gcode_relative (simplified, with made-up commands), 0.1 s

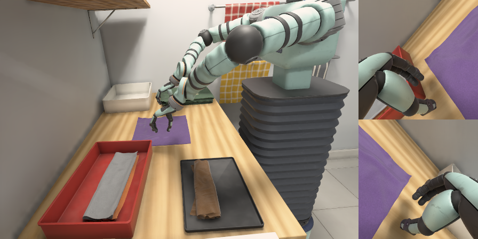R 560 -154 865, 7 0 -100, 100 0 7, 36, tips 12 15 105, 18 64 106, 3 64 105. L 561 155 864, 8 0 -100, -100 0 -8, 36, tips 13 -15 104, 18 -64 106, 4 -63 105. Base. Camera 498 908 1258, -1 -90 -43, -100 3 -5

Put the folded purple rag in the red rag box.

T1 G91 G1 X-3.9 Y3.2 Z-7.4 A0.2 B0.7 C0.0 S36.6
T2 G91 G1 X-4.6 Y-3.1 Z-7.0 A0.2 B0.6 C0.0 S35.6
